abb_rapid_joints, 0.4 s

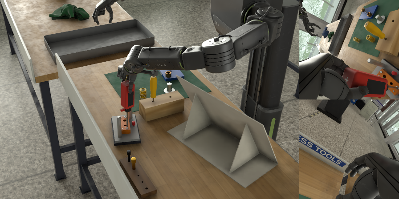R joints 118 81 -125 100 74 -49 32, 523 -448 295, 0 0 -100, 99 -10 0, 45, tips 12 10 104, 20 68 105, 6 68 105, -9 34 56, -18 33 50. L joints 93 36 -108 87 122 -41 -74, 557 68 245, 30 -6 -95, 21 98 0, 32, tips 29 -17 103, 18 -65 106, 4 -58 105, -8 -36 47, -18 -35 43. Torso joints 897. Base. Camera 874 1370 1093, -25 -79 -56, -95 31 -1
T_ROB_R: MoveAbsJ [117.6,81.4,-124.7,100.4,74.2,-48.8,31.6], vmax, fine, tool0;
T_ROB_R: g_MoveTo 45.2;
T_ROB_R: Set_thumb [12.4,10.3,104.4];
T_ROB_R: Set_index [20.0,67.9,105.2];
T_ROB_R: Set_middle [5.6,68.4,105.0];
T_ROB_R: Set_ring [-8.7,33.6,55.5];
T_ROB_R: Set_little [-18.1,33.0,50.1];
T_ROB_L: MoveAbsJ [92.6,36.3,-107.7,87.4,122.2,-41.1,-74.4], vmax, fine, tool0;
T_ROB_L: g_MoveTo 32.1;
T_ROB_L: Set_thumb [29.2,-16.5,103.0];
T_ROB_L: Set_index [17.9,-64.9,105.8];
T_ROB_L: Set_middle [3.6,-57.6,104.9];
T_ROB_L: Set_ring [-8.2,-36.3,46.8];
T_ROB_L: Set_little [-18.3,-34.7,42.6];
Set_torso [897.1];
Set_base [0.0,0.0,0.0];

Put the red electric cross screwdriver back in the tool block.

T_ROB_R: MoveAbsJ [117.6,81.6,-124.7,100.5,74.1,-48.8,31.5], vmax, fine, tool0;
T_ROB_R: g_MoveTo 45.0;
T_ROB_R: Set_thumb [12.3,10.0,104.4];
T_ROB_R: Set_index [20.0,68.0,105.3];
T_ROB_R: Set_middle [5.6,69.2,105.0];
T_ROB_R: Set_ring [-8.7,33.6,55.6];
T_ROB_R: Set_little [-17.9,33.0,50.2];
T_ROB_L: MoveAbsJ [97.5,36.7,-113.8,93.1,115.3,-32.2,-57.6], vmax, fine, tool0;
T_ROB_L: g_MoveTo 18.7;
T_ROB_L: Set_thumb [9.8,-55.5,86.9];
T_ROB_L: Set_index [18.5,-40.6,98.8];
T_ROB_L: Set_middle [4.4,-46.5,100.0];
T_ROB_L: Set_ring [-8.3,-36.5,46.8];
T_ROB_L: Set_little [-17.9,-34.2,43.0];
